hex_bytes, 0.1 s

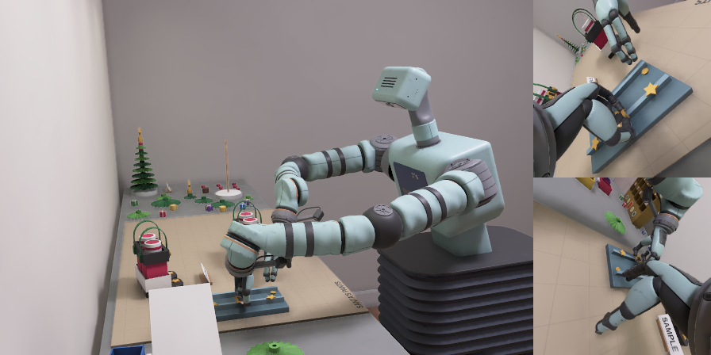R 17 491 1250, -1 100 -2, -46 -2 -89, 81, tips 13 -11 103, 17 89 104, 4 89 105. L -66 513 1117, 0 100 0, 22 0 -98, 6, tips 15 -25 90, 15 -50 92, 5 -37 56. Base. Camera 539, -1 20 98, 100 3 0

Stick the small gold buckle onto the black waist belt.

81A8657F5818810801000800800800800800800800800800800800800800800800EDD8008008007FF7ED7FC8007F7816800800800
